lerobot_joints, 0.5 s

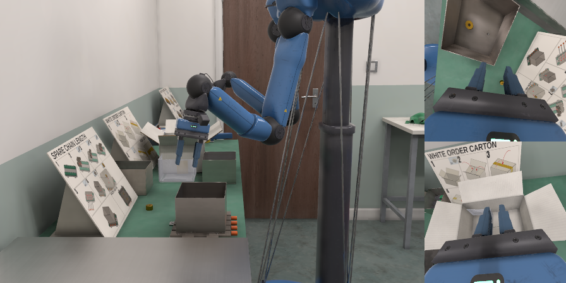R joints 22 -12 137 24 -74 156, 485 -287 266, 82 9 -57, 11 -99 0, 19. L joints 36 11 116 0 -113 -115, 427 472 198, 18 14 -97, 96 19 21, 40. Torso joints 791. Base. Camera 292 1748 512, 4 -98 -19, -100 -4 -1
{"right_j1.pos": 22.3, "right_j2.pos": -12.3, "right_j3.pos": 137.2, "right_j4.pos": 24.1, "right_j5.pos": -74.5, "right_j6.pos": 155.7, "right_grip.pos": 20, "left_j1.pos": 36.4, "left_j2.pos": 10.7, "left_j3.pos": 116.0, "left_j4.pos": -0.4, "left_j5.pos": -113.4, "left_j6.pos": -114.5, "left_grip.pos": 43, "t1.pos": 790.7, "forward.pos": 0.0, "left.pos": 0.0, "turn_left.pos": 0.0}

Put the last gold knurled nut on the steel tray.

{"right_j1.pos": 22.3, "right_j2.pos": -12.3, "right_j3.pos": 137.1, "right_j4.pos": 24.1, "right_j5.pos": -74.5, "right_j6.pos": 155.7, "right_grip.pos": 20, "left_j1.pos": 21.7, "left_j2.pos": 18.4, "left_j3.pos": 101.1, "left_j4.pos": -0.2, "left_j5.pos": -113.1, "left_j6.pos": -52.2, "left_grip.pos": 43, "t1.pos": 790.6, "forward.pos": 0.0, "left.pos": 0.0, "turn_left.pos": 0.0}
